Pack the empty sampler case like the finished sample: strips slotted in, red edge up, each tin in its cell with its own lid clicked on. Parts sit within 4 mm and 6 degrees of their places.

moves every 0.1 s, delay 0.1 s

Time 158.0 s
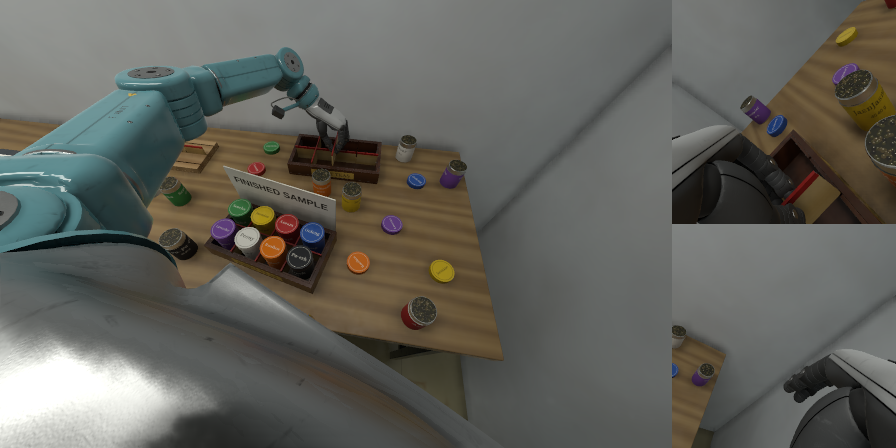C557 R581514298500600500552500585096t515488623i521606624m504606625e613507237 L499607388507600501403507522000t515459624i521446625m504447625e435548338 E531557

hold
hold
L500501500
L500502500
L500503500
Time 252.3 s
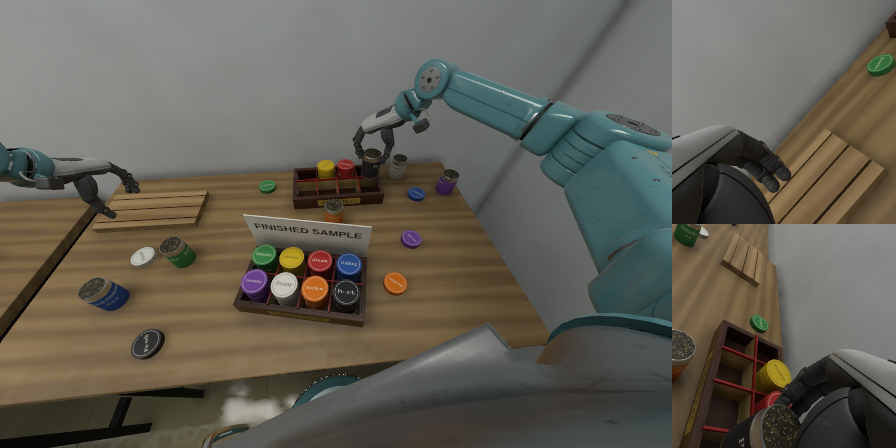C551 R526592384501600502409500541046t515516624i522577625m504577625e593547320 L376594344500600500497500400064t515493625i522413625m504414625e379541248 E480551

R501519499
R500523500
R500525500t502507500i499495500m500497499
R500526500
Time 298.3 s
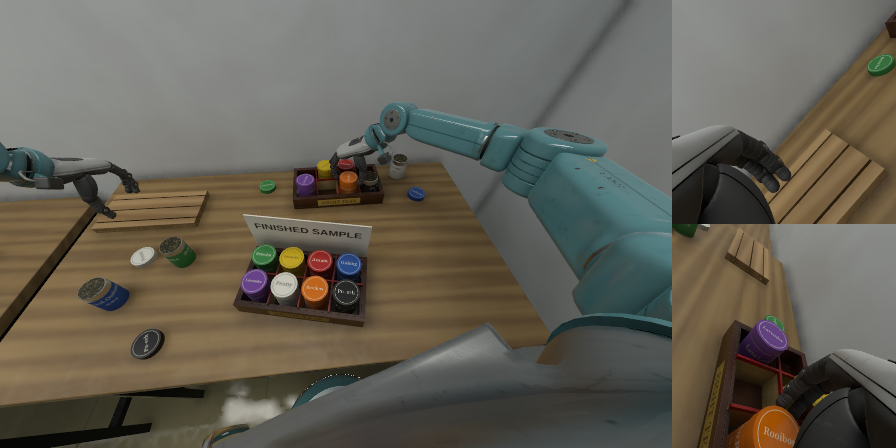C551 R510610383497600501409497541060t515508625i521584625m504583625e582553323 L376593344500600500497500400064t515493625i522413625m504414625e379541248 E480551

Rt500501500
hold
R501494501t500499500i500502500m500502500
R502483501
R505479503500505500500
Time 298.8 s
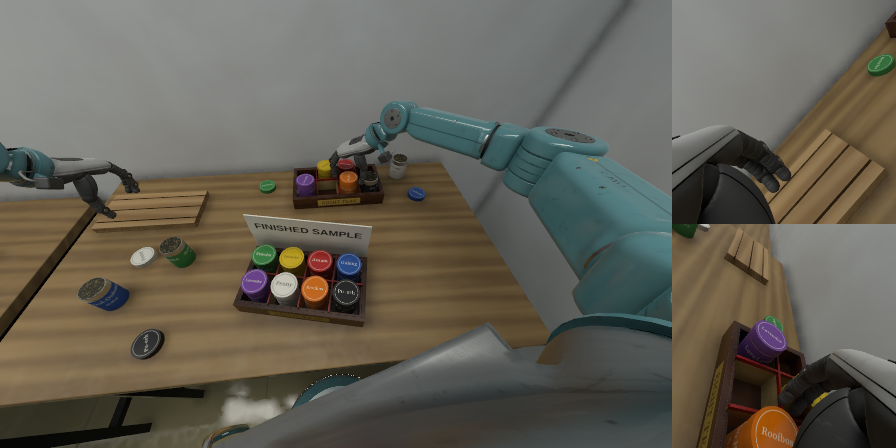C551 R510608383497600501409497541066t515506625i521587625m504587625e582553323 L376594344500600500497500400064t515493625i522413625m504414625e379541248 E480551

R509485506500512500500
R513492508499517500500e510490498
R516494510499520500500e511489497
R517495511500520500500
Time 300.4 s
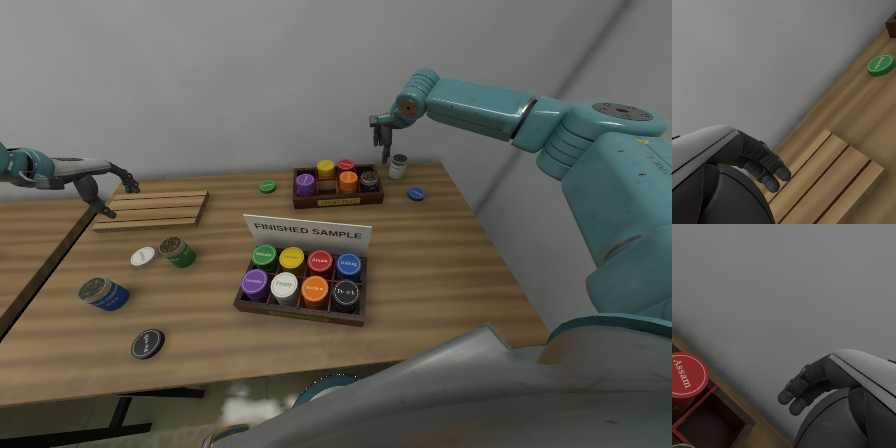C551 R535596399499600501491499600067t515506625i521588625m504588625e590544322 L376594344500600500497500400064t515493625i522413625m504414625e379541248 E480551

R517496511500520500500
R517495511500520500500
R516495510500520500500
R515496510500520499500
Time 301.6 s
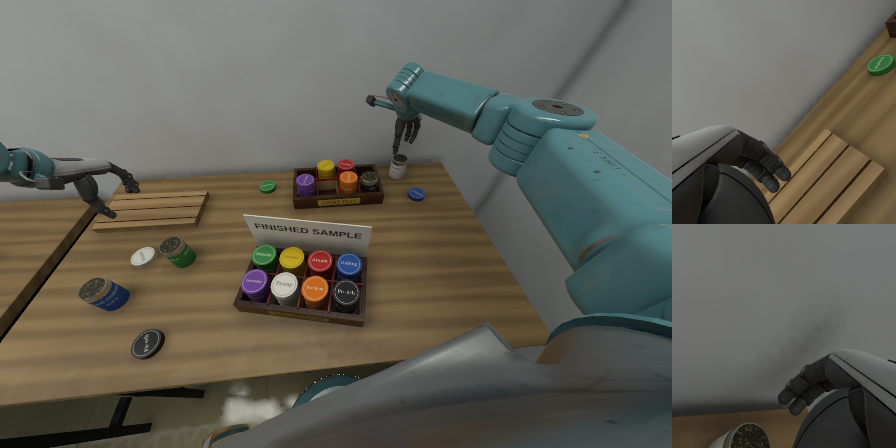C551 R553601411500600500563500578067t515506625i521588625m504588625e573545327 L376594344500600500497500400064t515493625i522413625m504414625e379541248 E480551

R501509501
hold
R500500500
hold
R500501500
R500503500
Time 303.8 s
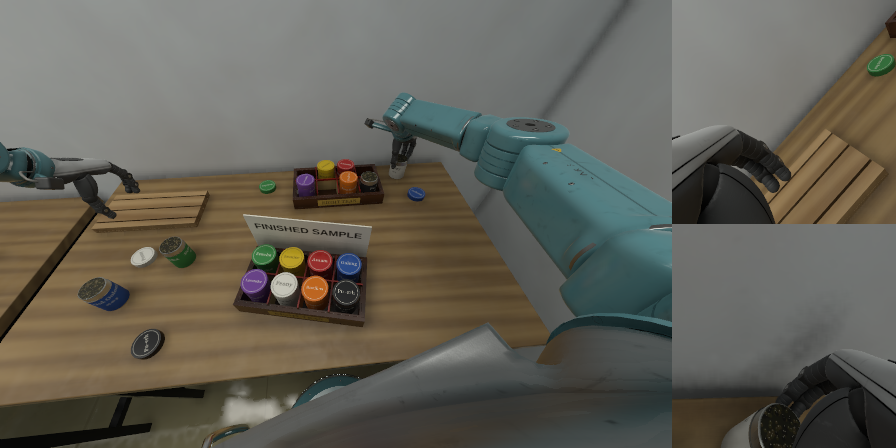C551 R554614411500600500563500577051t515513625i521579625m504580625e570551327 L376594344500600500497500400064t515493625i522413625m504414625e379541248 E480551

Rt500499500i500499500m501500500
R500494500t500506500i500496500m500499500
R500489500t501513498i500492499m500497499
R500485500t501517497i500489498m500495499
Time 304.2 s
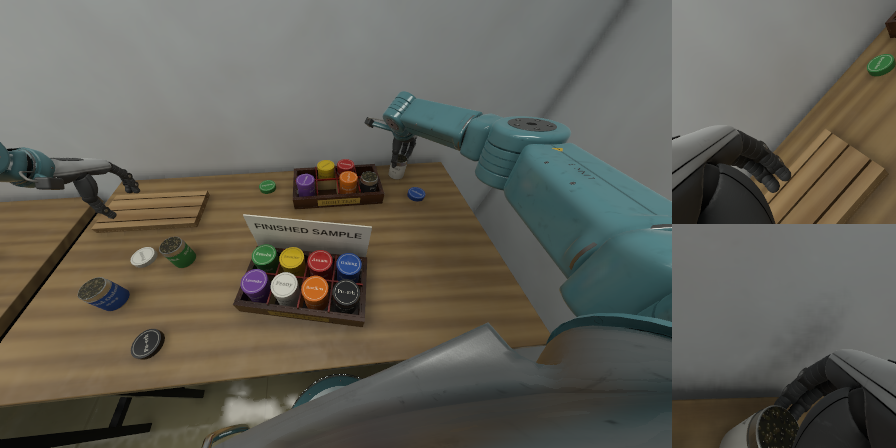C551 R554611411500600500563500577044t515517625i521576625m504577625e571550327 L376594344500600500497500400064t515493625i522413625m504414625e379541248 E480551

R500485500m500495499
R500486500t500511498m500494499
R500487500t500508499i500493499m500496499
R500492500t500507500i500495500m500497500
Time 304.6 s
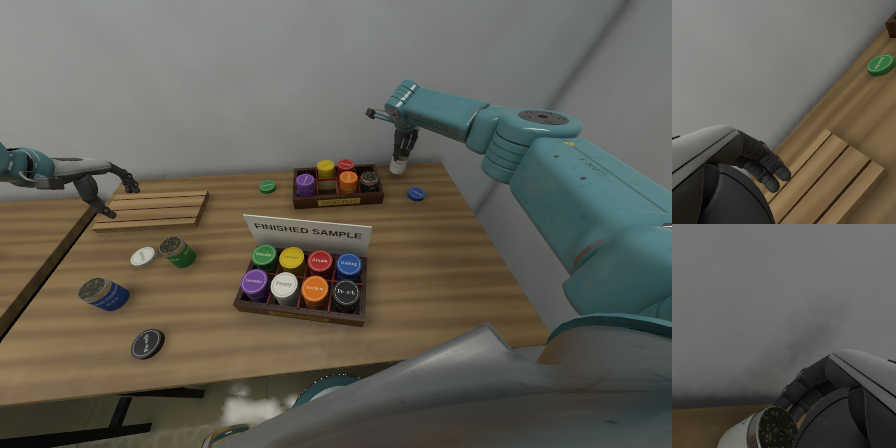C551 R554606411500600500563500577043t515517624i521575625m504576625e572548327 L376594344500600500497500400064t515493625i522413625m504414625e379541248 E480551

R500497500t500506500i500496500m500498500
Rt501505500i499497500
Rt501503500m500499500
Ri500498500
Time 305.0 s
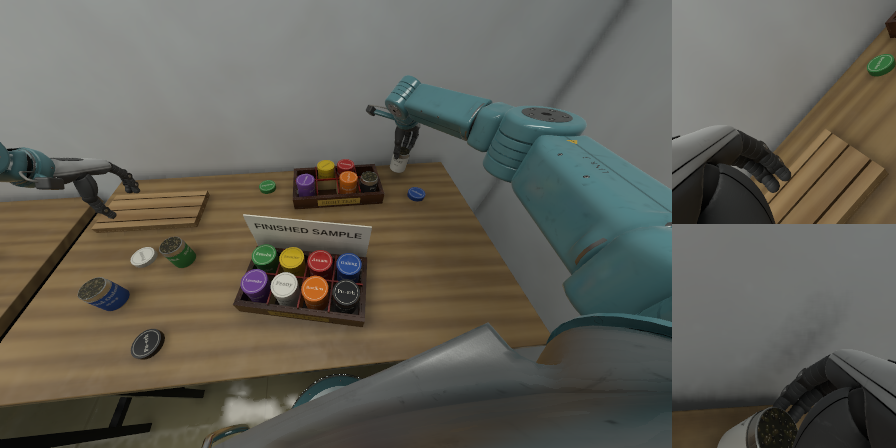C551 R554605411500600500563500577044t515516625i521576626m504576625e573547327 L376594344500600500497500400064t515493625i522413625m504414625e379541248 E480551

R499494499t500502500
R497484498
R489474495i500499500
R477468490t500502500e499482501
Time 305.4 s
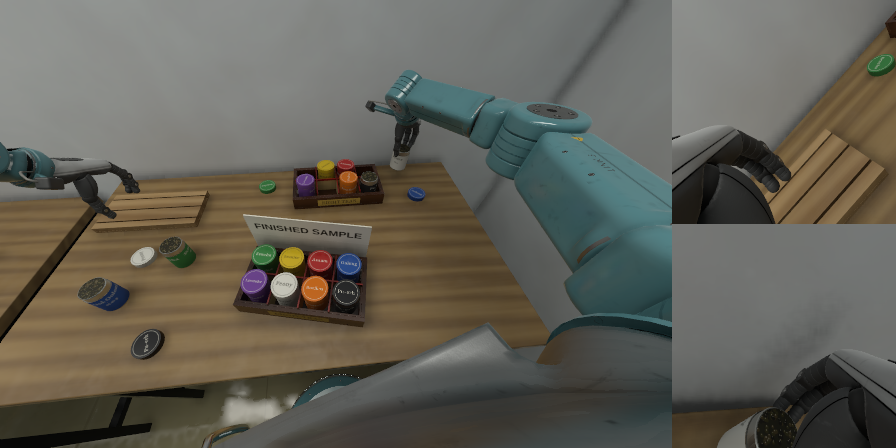C551 R552599410500600500563500577045t515516625i521576626m504576625e573545327 L376594344500600500497500400064t515493625i522413625m504414625e379541248 E480551

R465471484
R456479479499501499500
R452487477
R450491477
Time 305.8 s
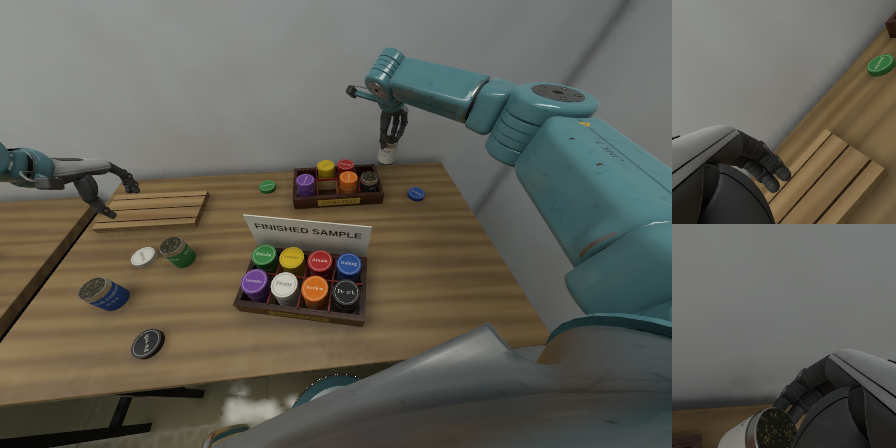C551 R538590403501600500564500577045t515515625i521576626m504576625e571541328 L376594344500600500497500400064t515493625i522413625m504414625e379541248 E480551

R451493477499501499500e472495503
R451493477e469494502
R451492477e467495501
R451492477499501499500e464496498
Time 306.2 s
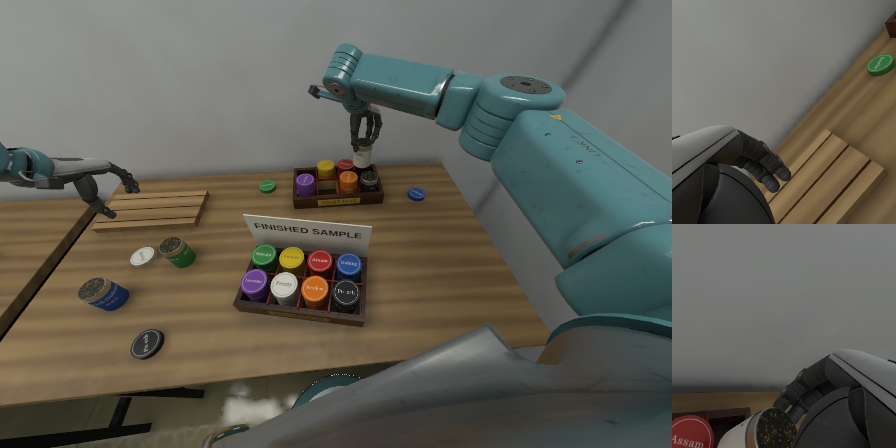C551 R518587393502600499565499576045t515515625i521576626m504576625e560539329 L376593343500600500497500400064t515493625i522413625m504414625e379541248 E480551

R452495477e461497497
R453498478
R463505483
R478513490
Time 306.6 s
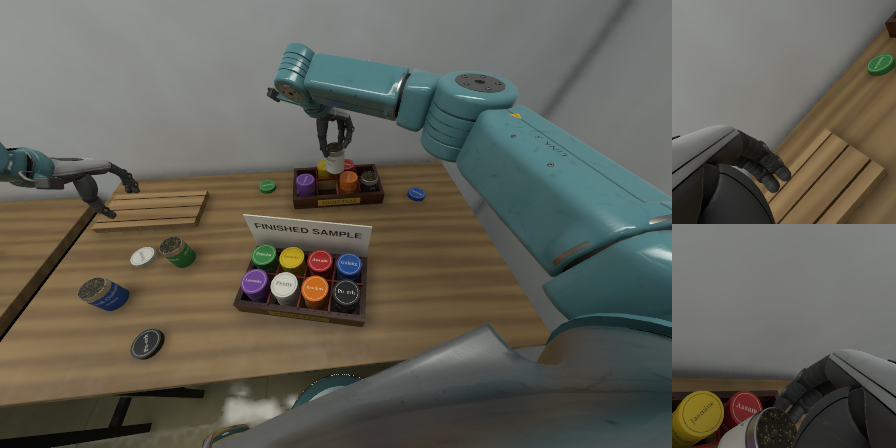C551 R496586383503600499565499576045t515515625i521576626m504576625e542538327 L376594343500600500497500400064t515493625i522413625m504414625e379541248 E480551

R492515496
R498508499
R500502500
hold
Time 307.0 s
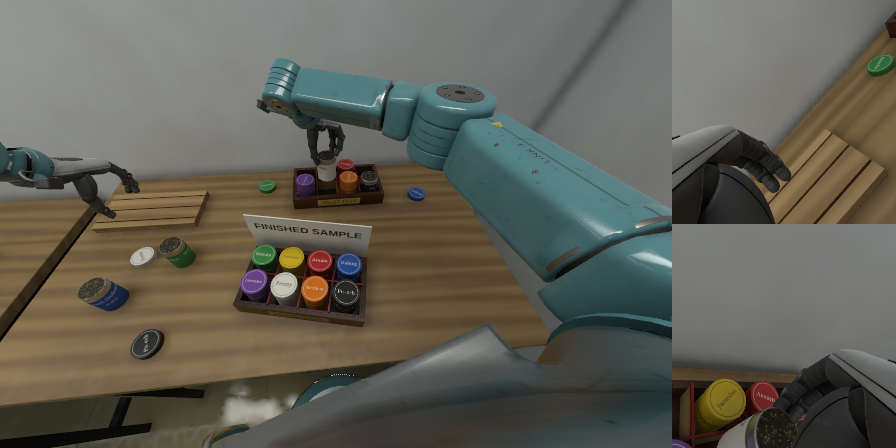C551 R494590382503600498565499576045t515515625i521576626m504576625e539540326 L376593343500600500497500400064t515493625i522413625m504414625e379541248 E480551

hold
R501505500500501499500
R501510500
R500515500
R500518501
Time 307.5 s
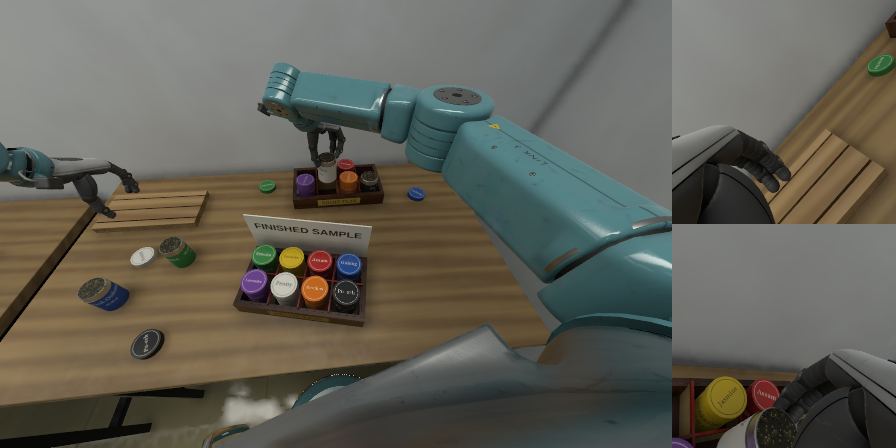C551 R494592382504600498566499575045t515515625i521576626m504576625e539542326 L376593343500600500497500400064t515493625i522413625m504414625e379541248 E480551

R500523500
R500526500
R500526500
R500523500
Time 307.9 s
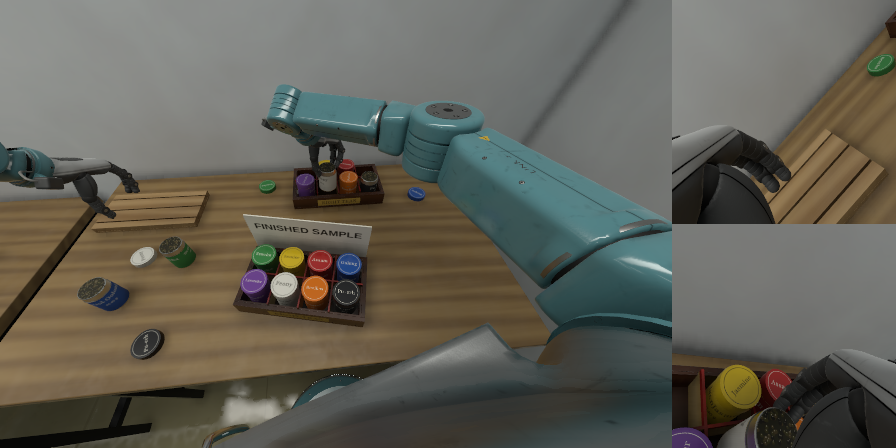C551 R494601382504600498566499575045t515515625i521576626m504576625e538546326 L376593343500600500497500400064t515493625i522413625m504414625e379541248 E480551

R500517500
R500512500t500501500m500499500
R500509500i500499500m500499500
R500507500t500499500i500501500m500501500
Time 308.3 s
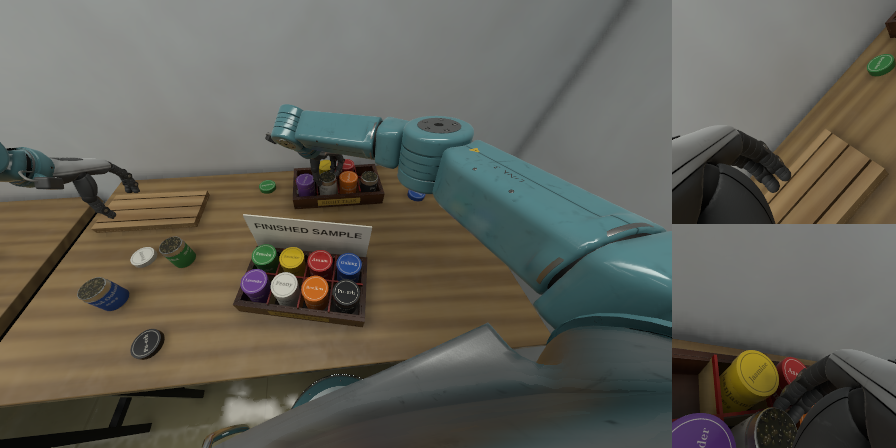C551 R494609382504600498566499575045t515515625i521576626m504576625e537550325 L376593343500600500497500400064t515493625i522413625m504414625e379541248 E480551

Rt500499500i500502500m500502500
Rt500498500i500503500m500503500
Rt500497500i500503500m500503500
Rt500494500i500507500m500507500
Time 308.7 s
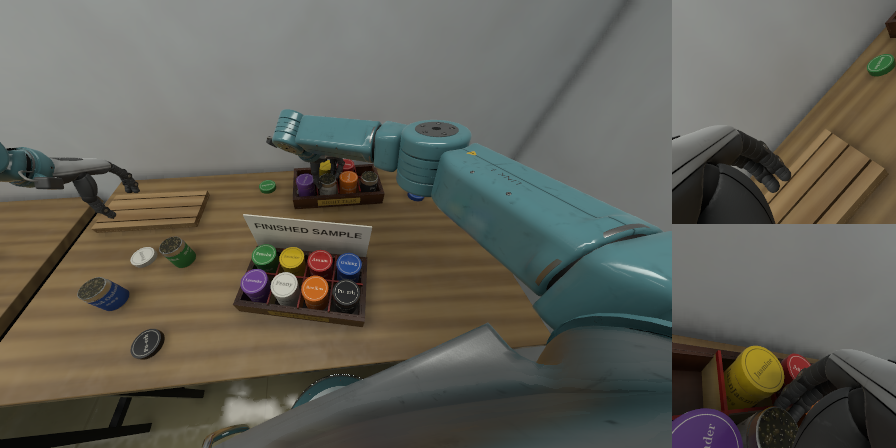C551 R494610382504600498566499575049t515514625i521578626m504578626e537551324 L376593344500600500497500400064t515493625i522413625m504414625e379541248 E480551

Ri500507500m500508500
Rm500508500
Rt500499499m500504499
Ri500500499m500500499
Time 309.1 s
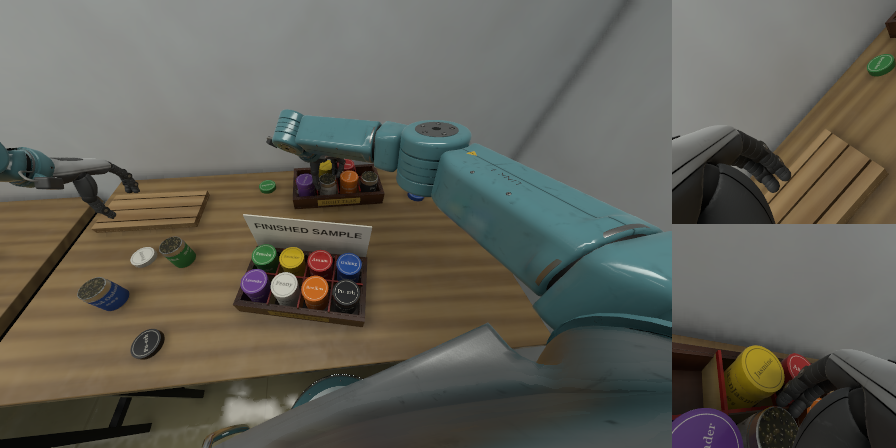C551 R494610382504600498566499575062t515509625i521585626m504587626e537551324 L376593343500600500497500400064t515493625i522413625m504414625e379541248 E480551

Rm500498500
R500497500
R500489500e501491502
R498480497500498500500t500497500i500504500m500503500e505486503
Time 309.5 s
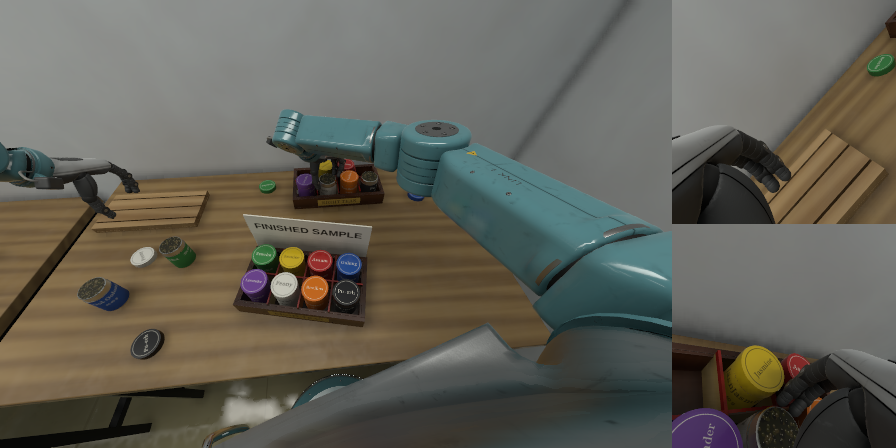C551 R494610382504600498566499575061t515509624i522585625m504586625e537551324 L376593343500600500497500400064t515493625i522413625m504414625e379541248 E480551

R492474489500493501500e510485505
R486472480500489501500e514486505
R481471474500486501500e514486504
R479472473500484502500e510486504
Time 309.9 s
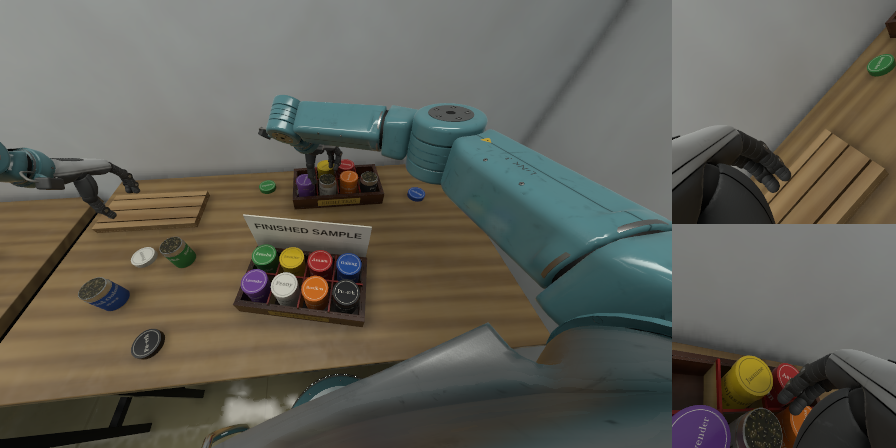C551 R490599377503600499557499582067t515506624i522588625m504588625e542544327 L376594344500600500497500400064t515493625i522413625m504414625e379541248 E480551

R480473473500484502500
R483476476500486501500
R487482482499489501500
R490489488499493501500
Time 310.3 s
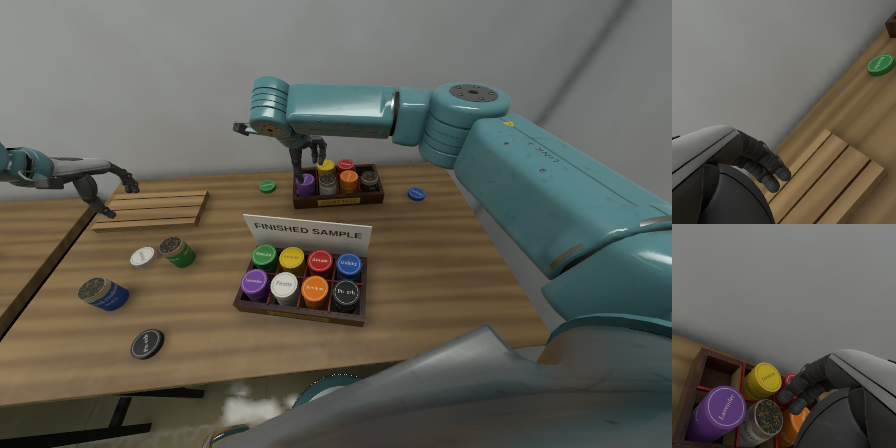C551 R483589367501600501540499592067t515506624i522589625m504588625e544540327 L376593343500600500497500400064t515493625i522413625m504414625e379541248 E480551

R495495495
R498498498500499500500
hold
hold
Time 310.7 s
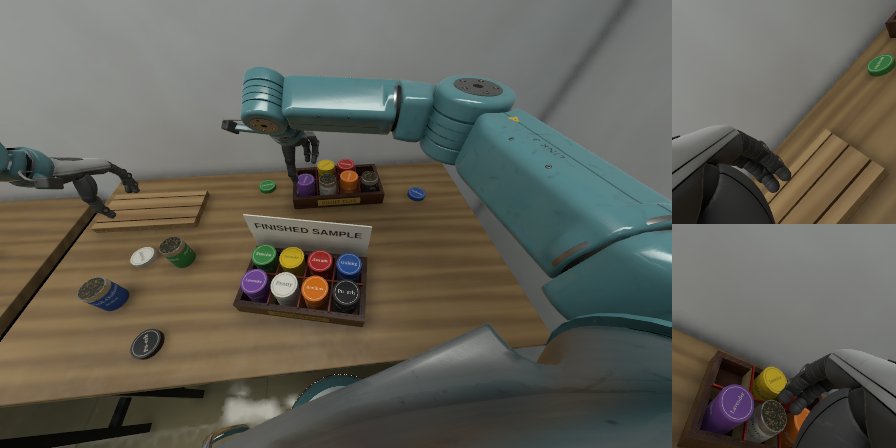C551 R481586364500600500534500594067t515506624i522589625m504588625e544539327 L376593343500600500497500400064t515493625i522413625m504414625e379541248 E480551

hold
B501504500
B504515500
B508529500
B511541501
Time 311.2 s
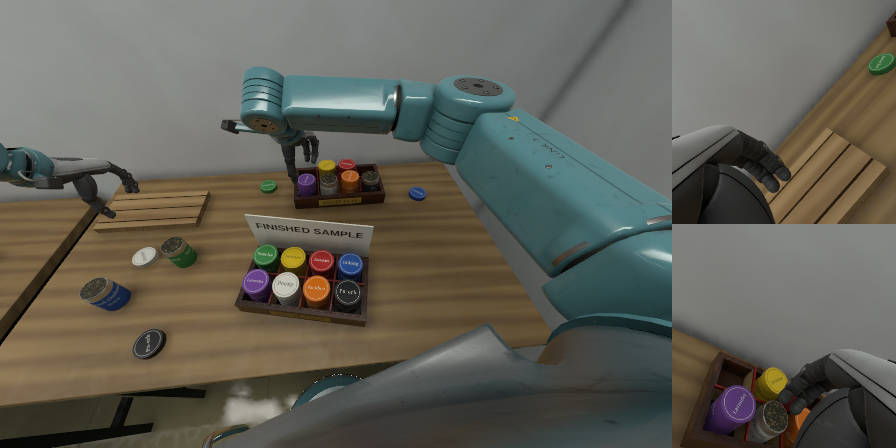C551 R480586364500600500534500594067t515506624i522589625m504588625e541539327 L376593343500600500497500400064t515493625i522413625m504414625e376541248 E480551

B513550501
B515556501
B515558501
B515556501
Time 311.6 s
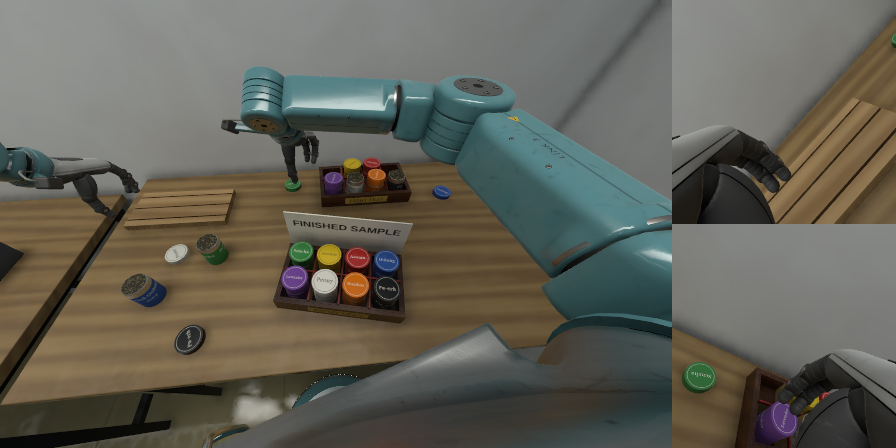C551 R480586364500600500534500594067t515506624i522589625m504588625e544539328 L376593343500600500497500400064t515493625i522413625m504414625e379541248 E480551

B513550501
B511542501
B508531501
B505518501
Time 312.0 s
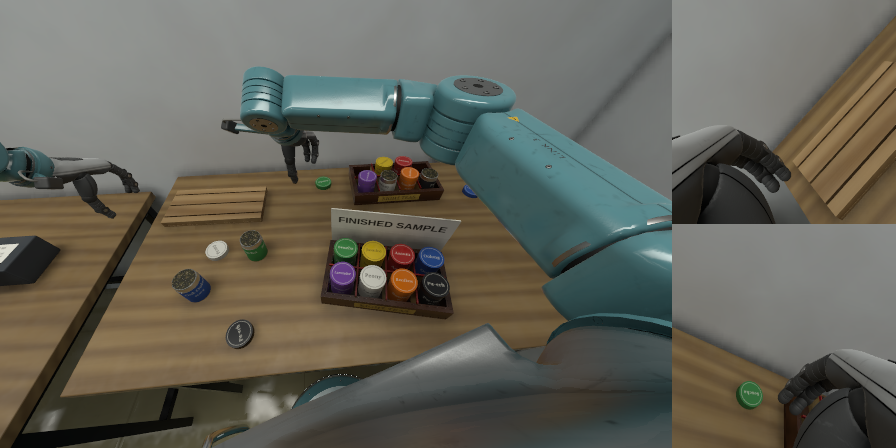C551 R481586364500600500534500594067t515506624i522589625m504588625e543539327 L376594344500600500497500400064t515493625i522413625m504414625e378541248 E480551

hold
R503500501
hold
hold
